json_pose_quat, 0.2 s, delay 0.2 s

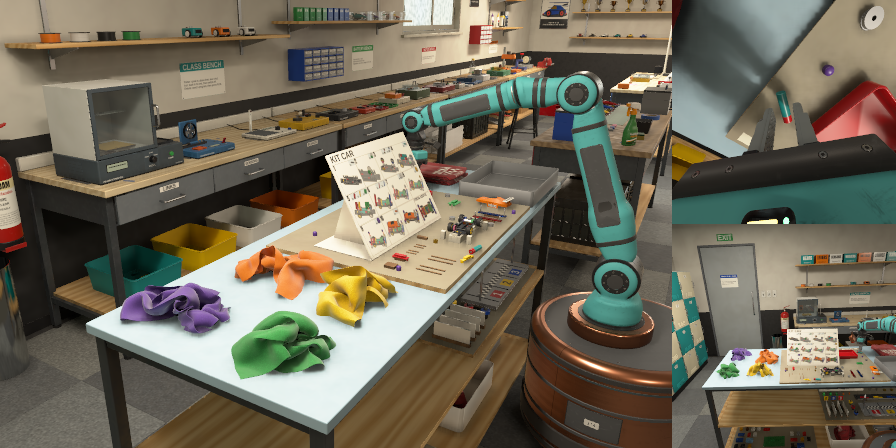R 632 -446 49, 0 0 -100, -26 97 0, 25. Base. Camera 1181 1577 618, -12 -93 -33, -99 13 0
{"arm": {"position": [0.632, -0.446, 0.049], "rotation": [0.001, 0.130, -0.991, 0.000], "gripper": 0.025}, "base": [0.000, 0.000, 0.000]}

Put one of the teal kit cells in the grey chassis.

{"arm": {"position": [0.632, -0.446, 0.029], "rotation": [0.001, 0.128, -0.992, -0.003]}}
